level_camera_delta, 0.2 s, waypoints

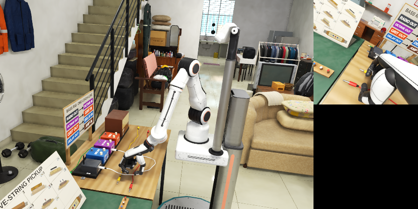R -91 848 1200, -3 99 -17, -98 0 21, 14, tips 25 42 155, 24 91 156, 9 62 105, -14 57 94, -31 55 85. Base. Camera 910, 2 33 95, 100 -6 0

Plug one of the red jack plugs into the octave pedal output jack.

R504514499501493501499t500500500i500500500m500500500r500500500l500500500 B500500500
